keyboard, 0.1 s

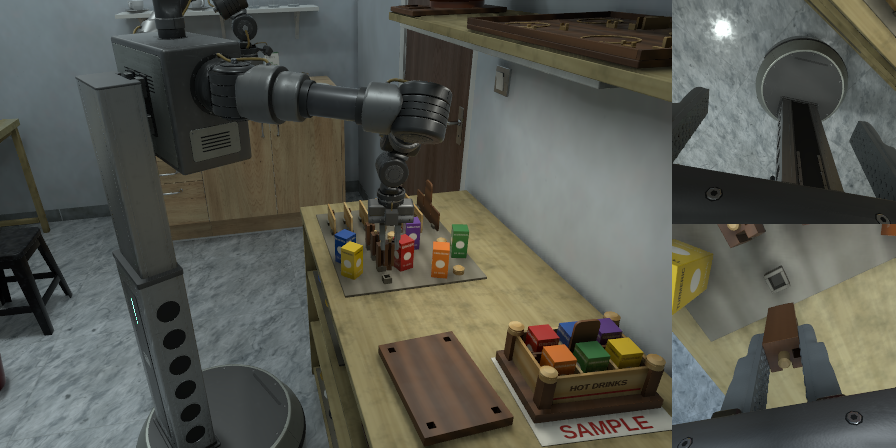R 122 633 1114, 0 100 0, 100 0 -3, 23. L -270 350 1548, 0 100 0, 61 0 -79, 110. Base. Camera 770, -1 46 89, 100 2 0

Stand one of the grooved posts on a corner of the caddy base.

R> d1 s13 e7 x23
